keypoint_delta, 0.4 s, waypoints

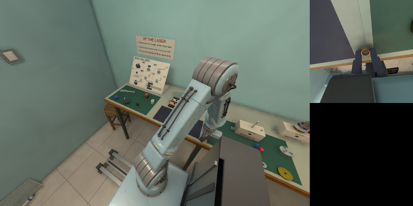R 324 628 352, -1 100 -1, 87 0 -49, 19. Base. Camera 648, 0 68 73, 100 0 0

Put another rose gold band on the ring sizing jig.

R484459540519501490486501509 B499500500
